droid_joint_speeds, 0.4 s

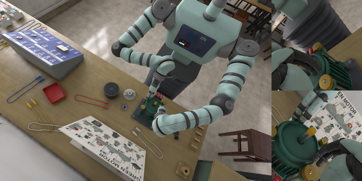R joints 54 32 -63 130 77 -139 139, 371 -48 975, 0 0 -100, 100 0 0, 40, tips 12 13 104, 20 66 105, 6 65 105. L joints 77 21 -62 54 156 -135 -65, 467 48 980, 0 0 -100, 97 26 0, 40, tips 13 -13 104, 20 -66 105, 5 -66 105. Torso joints 314. Base. Camera 748 -48 1659, -45 -11 -89, -51 85 15

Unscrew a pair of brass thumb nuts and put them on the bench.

[0.00, 0.00, 0.00, 0.00, 0.00, 0.00, 0.00, 0.50, 0.000, 0.000, 0.000, 0.000, 0.000, 0.000, 0.000, 0.000, 0.000, -0.02, -0.01, 0.01, -0.02, -0.03, 0.01, -0.02, 0.50, 0.000, 0.000, 0.000, 0.000, 0.000, 0.000, 0.000, 0.000, 0.000, 0.000, 0.000, 0.000, 0.000]
